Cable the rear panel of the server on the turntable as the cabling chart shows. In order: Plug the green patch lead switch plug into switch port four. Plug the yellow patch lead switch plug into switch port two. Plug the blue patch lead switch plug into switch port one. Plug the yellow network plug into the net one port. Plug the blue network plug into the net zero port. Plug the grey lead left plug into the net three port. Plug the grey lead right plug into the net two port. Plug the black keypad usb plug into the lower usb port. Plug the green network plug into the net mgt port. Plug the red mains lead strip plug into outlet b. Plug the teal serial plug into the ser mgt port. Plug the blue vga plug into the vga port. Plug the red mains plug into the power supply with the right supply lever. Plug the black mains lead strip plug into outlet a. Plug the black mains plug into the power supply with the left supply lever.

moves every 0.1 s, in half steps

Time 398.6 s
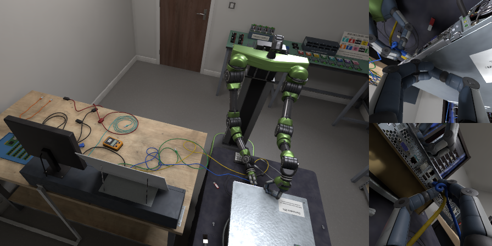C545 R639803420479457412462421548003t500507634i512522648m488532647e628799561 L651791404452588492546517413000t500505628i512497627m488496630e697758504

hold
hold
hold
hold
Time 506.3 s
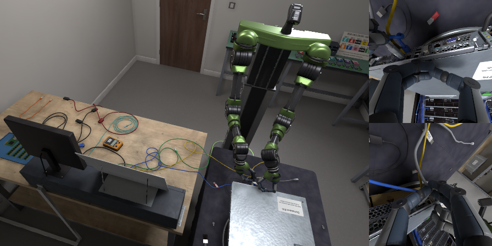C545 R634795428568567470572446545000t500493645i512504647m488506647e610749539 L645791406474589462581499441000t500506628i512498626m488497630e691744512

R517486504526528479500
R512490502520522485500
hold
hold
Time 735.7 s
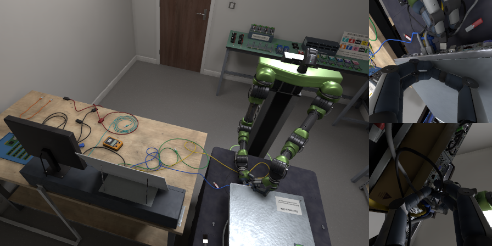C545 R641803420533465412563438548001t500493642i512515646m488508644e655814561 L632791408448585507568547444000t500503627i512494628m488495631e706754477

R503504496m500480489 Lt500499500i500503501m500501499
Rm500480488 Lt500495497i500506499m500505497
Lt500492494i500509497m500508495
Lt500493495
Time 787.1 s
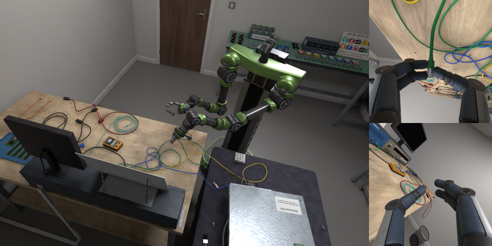C545 R493770558409476468504416554017t500482645i512516647m488516647e610814621 L506772489462585537458520411007t500512628i512487630m488489630e608756515

R516474397578506557500 L514440480555470507500
R516476399580510557500 L513440478553470508500
R518476399579512555500 L515440478553470506500
R520476401579516555500 L515438478551472506500
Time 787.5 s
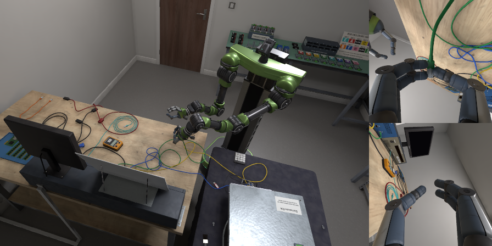C545 R495766542416464459533407513017t500482645i512516647m488516647e603814617 L507763486451570553472545415007t500512628i512487630m488489630e609752508

R522476401579518553500 L515438478549474504500
R524476402577520553500 L516440480545476505500
R528474402575522553500 L515442478543476505500
R534472403575524555500 L514444480541476503500
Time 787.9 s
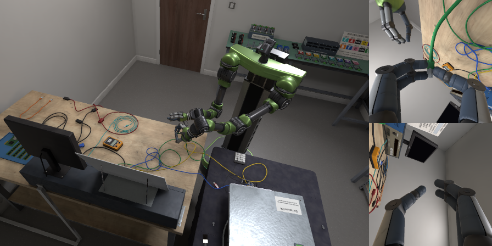C545 R499763526422460452557423472017t500482645i512516647m488516647e598814610 L509753483442554561481564425007t500512628i512487630m488489630e611750503

R542470402573526555500 L514444480539478503500
R550470401573526555500 L514446482537480504500
R556470398571526556500 L514448484537482504500
R564470397572526558500 L514450484534482502500
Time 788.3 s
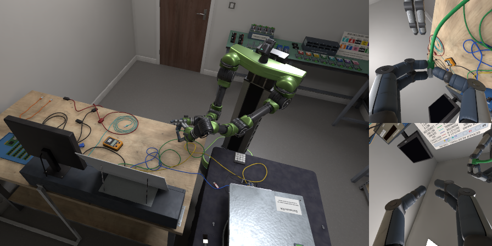C545 R506758510427458445569461439017t500482645i512516647m488516647e595812600 L510745480434540563488578438007t500512628i512487630m488489630e613748498

R566472399570528560500 L512452486532484502500
R565474405568528560500 L510458487531484502500
R558474412563526557500 L511464491526486501500
R544470412546518543500 L509470493520492502500
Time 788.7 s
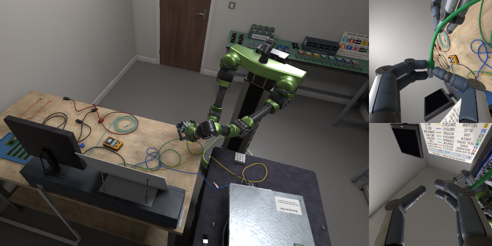C545 R516755495432457440563508423017t500482645i512516647m488516647e594810591 L511738478428530563492587450007t500512628i512487630m488489630e615748496

R528466414 L507476495
R511466422
R498470436
R493478459
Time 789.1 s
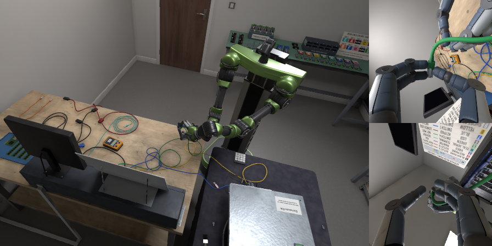C545 R517750482434456439560518422017t500482645i512516647m488516647e592806581 L512736477428527564492588454007t500512628i512488630m488489630e615747495

hold
L502496504500498500500
hold
hold
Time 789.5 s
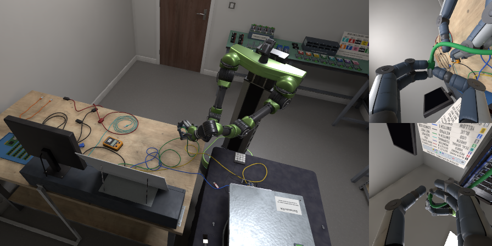C545 R517749481434456439560518422017t500482645i512516647m488516647e591805579 L512736477427527563492588453007t500512628i512488629m488489630e615747495

hold
hold
Lt500489494i500510494
hold
R502498504 L500500504
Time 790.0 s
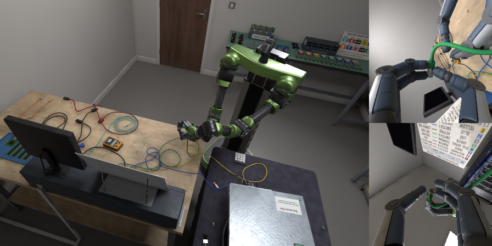C545 R517749481434456439560518422017t500482645i512516647m488516647e591805579 L512736477427527563492588454007t500512629i512488629m488489630e615747495

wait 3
L502498502
hold
hold
B500500504
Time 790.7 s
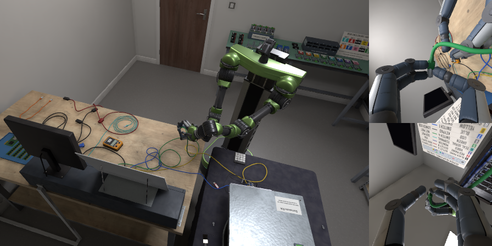C545 R517749481434456439560518422017t500482645i512516647m488516647e591805579 L512736477427527563492588454007t500512629i512488629m488489630e615747495

B498502515
Li500510495m500510494 B496504530
B494506544
B493507556
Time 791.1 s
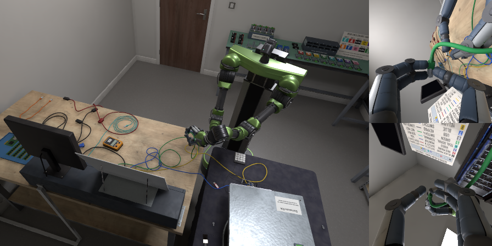C545 R532749467441456432568518429017t500482645i512516647m488516647e595805574 L527736464421527555497588453007t500512629i512488629m488489630e626747492

L506498501500500500500 B491509566
B491509571
B491509571
B491509568
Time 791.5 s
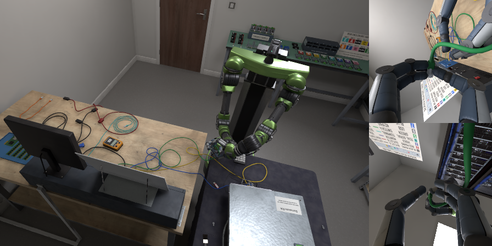C545 R567749444456456422581518444017t500482645i512516647m488516647e606805562 L564736440412527538507588453007t500512629i512488629m488489630e653747488

B492508562
B493506551
R498498502 B495505538
Rm500501500 B497503523
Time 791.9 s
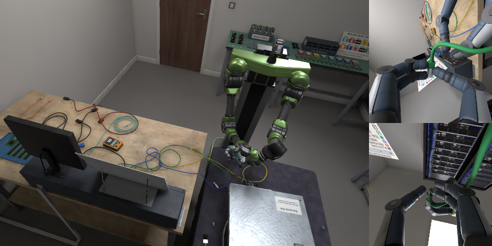C545 R593749434467456416588518456017t500482645i512516647m488516647e617805554 L590736428407527525513588455007t500512629i512488629m488489630e675747489

hold
hold
hold
hold
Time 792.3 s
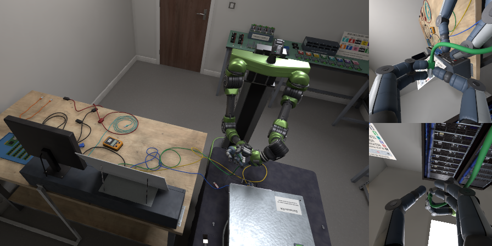C545 R594749433468457416588518457017t500482645i512516647m488516646e618805554 L591736428407527525514588455007t500512629i512488629m488489630e677747489

L504496503
hold
hold
hold
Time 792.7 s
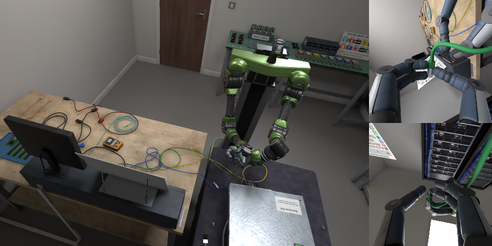C545 R594749433468456416588518457017t500482645i512516647m488516646e618805554 L591736428407527525514588455007t500512629i512488629m488489630e677747489

R502488500500506502500 Lt500489495i500509496m500511493
R504478500500514504500
R506468497501520506500
R506466497502520504500m500501501
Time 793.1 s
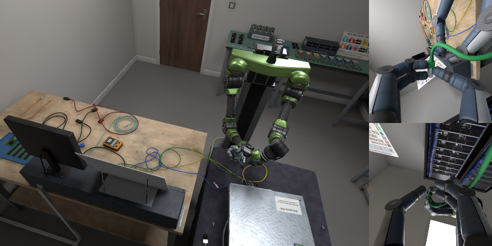C545 R594746433463456418585520451017t500482645i512516647m488516646e619804551 L591736428407527525514588455007t500513629i512488630m488489629e677747489

R503464496502516504500
R502462498
R500470500
R500478500
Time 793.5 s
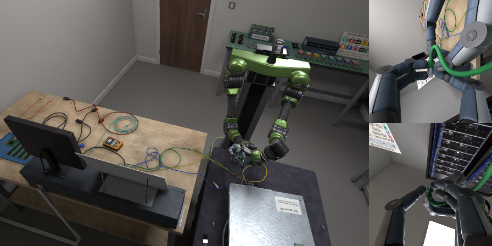C545 R594741432459456420582521446017t500482645i512516647m488517647e620801547 L591736428407527525514588455007t500512629i512488630m488489629e677747489

hold
R502492502
Rm500500499
hold
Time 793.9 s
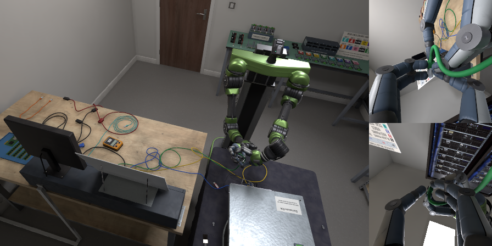C545 R595740432459457420582521446016t500482645i512516646m488516647e620801547 L591736428407527525514588455007t500512629i512488630m488489629e677747489

R500496502
Ri500501500
hold
hold
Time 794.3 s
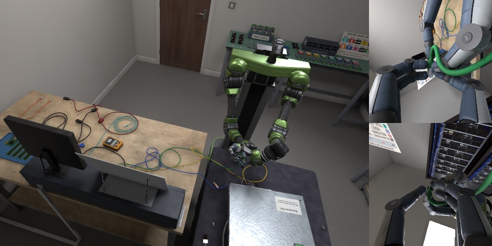C545 R594740432459456420582521446016t500482645i512516646m488516646e620801547 L591736428407527525514588455007t500512629i512488630m488489629e677747489

hold
hold
Rt500510499m500490499
Rm500485495
Rm500486496
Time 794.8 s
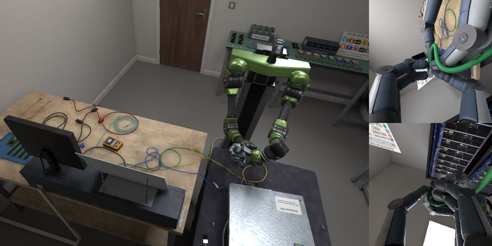C545 R594740432459456420582521446010t500487645i512516646m488512646e620801547 L591736428407527525514588455007t500512629i512488630m488489629e677747489

Rt500507499m500490496
Rt500510498m500485493
Rt500514497m500481490
Rt500516495m500480489
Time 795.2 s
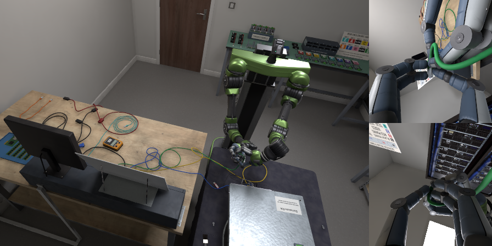C545 R594740432459456420582521446005t500490647i512516646m488507645e620801547 L591736428407527525514588455007t500512629i512487630m488489629e677747489

Rt500517492
Rt500518490
Rt500518488
Lt500489493m500510494
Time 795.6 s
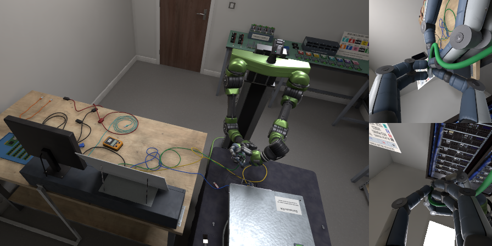C545 R594740432459456420582521446003t500492646i512516646m488508645e620801547 L591736428407527525514588455007t500512629i512488630m488489629e677747489

hold
hold
hold
Lt500494497i500505498m500505497
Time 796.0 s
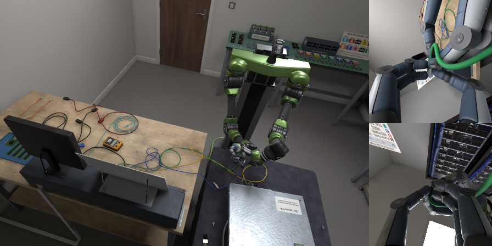C545 R594740432459456420582521446003t500492644i512516646m488508645e620801547 L591736428407527525514588455007t500512629i512488630m488489630e677747489

Lt500500501i500501500m500501500
Lt500501500i500499500m500499500
Lt500503500i500497500m500498500
Lt500504499i500496500m500497499
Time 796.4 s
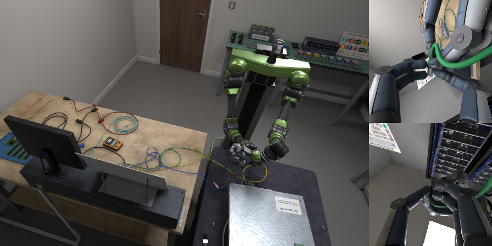C545 R594740432459456420582521446003t500492644i512516646m488509645e620801547 L591736428407527525514588455011t500515629i512485630m488487630e677747489

Lt500508500i500493500m500493500
Lt500508500i500495500
Lt500507500
Lt500505500
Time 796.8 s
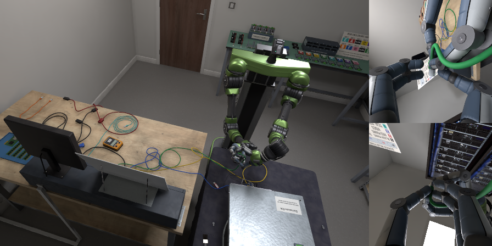C545 R595740432459457420582521446003t500493644i512516646m488509645e620801547 L591736428407527525514588455025t500523629i512480630m488480631e677747489

Lm500499500
Lm500499500
Lt500501501
L506498501
L512496501
L524492497t500500501
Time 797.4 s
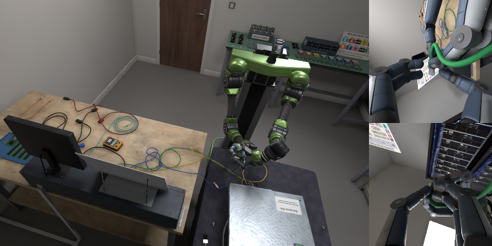C545 R594740432459457420582521447003t500493644i512517646m488509645e620801547 L591736428407527525514588455027t500524629i512480630m488480631e677747489

L537488493
L555482489t500499501
L576476482t500498500
L596470478
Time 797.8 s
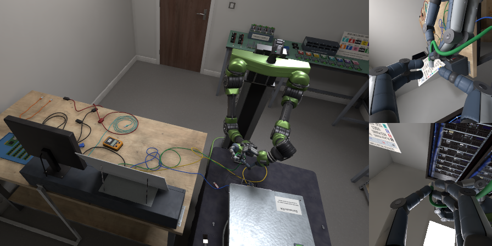C545 R594740432459456420582521446003t500493644i512517646m488509645e620801547 L601733425407527524514588455026t500523630i512480630m488480631e680748487

L606468475
L592472479
L561482486
hold
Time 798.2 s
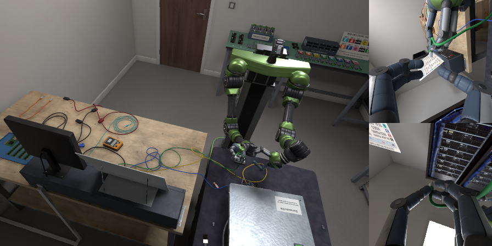C545 R595740432459456420582521446003t500493644i512517646m488509645e620801547 L614730422407527524514588455025t500522630i512480630m488480631e688747484

hold
hold
hold
hold
R506508499492492487500 L508510499494502497500t500494499i500504500m500505500
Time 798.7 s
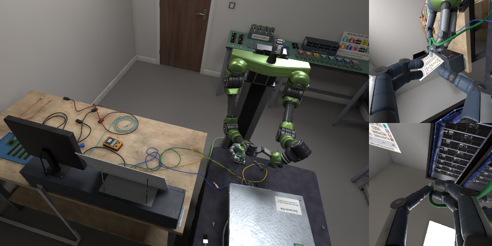C545 R594740432459456420582521446003t500493644i512517646m488509645e620801547 L614729422407527525514588455025t500522630i512480630m488480631e689747484

R512520497482482472500 L517522494489502491500
R521534493474470455500 L527538489482504486500t500494500i500504501m500505500
R527542491467464442500 L534548484476506483500t500495500i500504500m500505500
R533548490463462432500 L538556481473506481500t500495500i500505500m500505500
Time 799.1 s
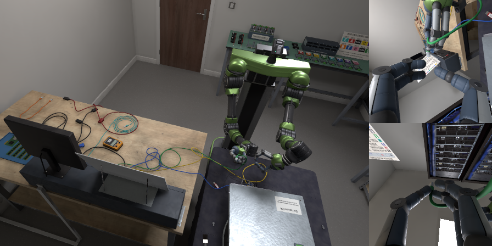C545 R597744431461455420590499456003t500493644i512517646m488509645e621801547 L618734420409534524518583448013t500515630i512484631m488485631e689748484

R535550488463462428500 L542558479473504481500t500495500i500505500m500505500
R539550487462464424500 L542560479473504481500t500495500i500505500m500505500
R541550487462466424500 L542560479473504481500t500495500i500505500m500505500
R543550489464468422500 L540562479476502483500t500495500i500505500m500505500
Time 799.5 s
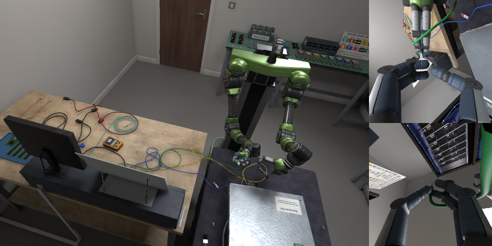C545 R603752429458454421587456480003t500493644i512517646m488509645e623801548 L624744416414547521524573436001t500509630i512490631m488491631e691753485

R545552488466472420500 L539560477476502483500i500505500m500505500
R547554490468474417500 L539562477478502483500t500499499i500501499m500501499
R549554490468478417500 L539562477478500483500t500494497i500504498m500504498
R553554489471480415500 L537564477478500483500t500490493i500507496m500507495
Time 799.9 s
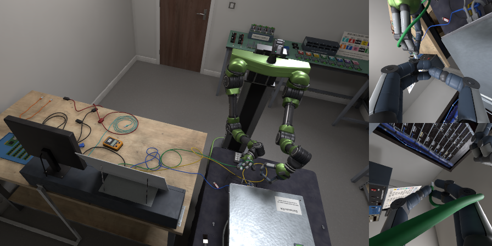C545 R610761427451460423561421503003t500493644i512516646m488509645e626801548 L631754412419557515530562427000t500505629i512494630m488495630e693758486

R555556489473484415500 L537564477478500483500t500488491i500509495m500510494
R561556490477486412500 L538564479478500483500t500494496i500505497m500506497
R563558490481490412500 L538564479477498481500t500499500i500501500m500502500
R569558491485492411500 L540566481477498479500t500502502i500498501m500499501
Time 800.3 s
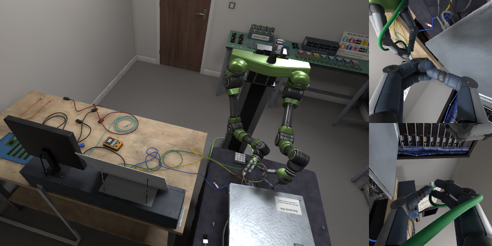C545 R619770425441474423517403519003t500493644i512516646m488509645e629800547 L637765408425565508535550421000t500502627i512496629m488497629e695764489

R572560493489494411500 L540566481479498476500t500502501
R578560496493496410500 L542568483481498474500
R583560500497496410500 L542566485480498472500i500501500
R587556503503498409500 L545566488482498466500t500499500
